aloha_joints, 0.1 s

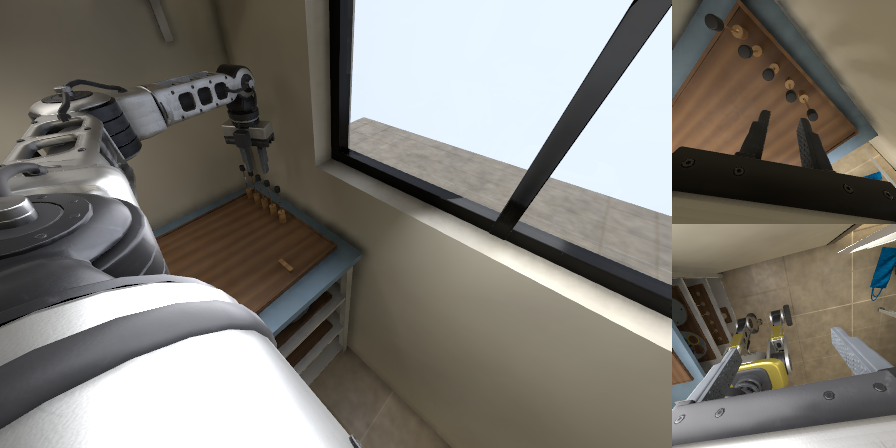R joints -4 131 43 130 -37 86 -124, 249 -205 407, 0 0 -100, 0 -100 0, 110. L joints 80 82 -80 66 -91 90 16, 382 614 198, 0 0 -100, 54 -84 0, 34. Torso joints 463. Base. Head 43 44. Camera 100 56 541, 53 49 -69, 68 -73 0
[1.397, 1.430, -1.396, 1.149, -1.593, 1.563, 0.284, 0.31, -0.069, 2.288, 0.746, 2.277, -0.644, 1.495, -2.160, 1.00, 0.463, 0.000, 0.000, 0.000, 0.751, 0.760]

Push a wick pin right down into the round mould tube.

[1.422, 1.367, -1.379, 0.992, -1.620, 1.592, 0.285, 0.31, -0.068, 2.288, 0.746, 2.277, -0.644, 1.496, -2.160, 1.00, 0.463, 0.000, 0.000, 0.000, 0.750, 0.760]
